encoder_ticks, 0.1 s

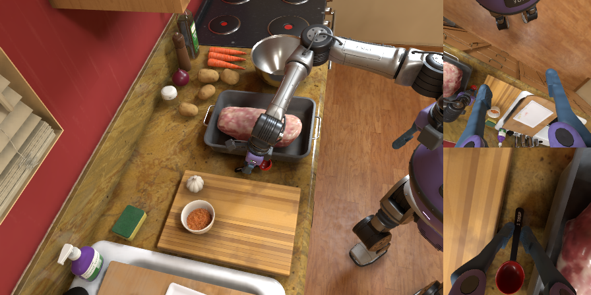R joints 98 61 -106 93 -104 77 81, 551 -438 44, 21 -22 -95, -72 -70 0, 12. L joints 137 0 -95 73 -43 98 -105, 371 -63 370, 0 0 -100, 0 100 0, 100. Torso joints 254. Camera 843 87 946, -23 -56 -79, -86 51 -11
3158,2740,842,3105,860,2926,2964,12,3606,2043,964,2880,1555,3168,854,100,254

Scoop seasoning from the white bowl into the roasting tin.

3139,2741,838,3112,846,2905,2984,0,3605,2041,964,2878,1554,3168,853,100,254
